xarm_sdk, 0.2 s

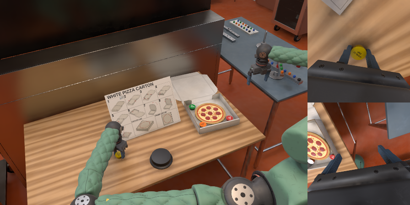R 829 -272 1020, 0 0 -100, 5 -100 0, 110. L 636 649 835, 0 0 -100, -67 -74 0, 43. Base. Camera -331 587 2023, 75 -12 -65, -22 -97 -6
right.set_servo_cartesian([829.1, -271.8, 1019.8, -180.0, 0.2, 2.7])
right.set_gripper_position(850)
left.set_servo_cartesian([636.0, 649.5, 835.3, 180.0, 0.2, -42.0])
left.set_gripper_position(332)
base.move(0.0, 0.0, 0.0)

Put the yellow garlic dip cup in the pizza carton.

right.set_servo_cartesian([829.1, -271.7, 1019.7, -180.0, 0.1, 2.7])
right.set_gripper_position(848)
left.set_servo_cartesian([636.0, 649.7, 836.3, 180.1, 0.2, -42.0])
left.set_gripper_position(284)
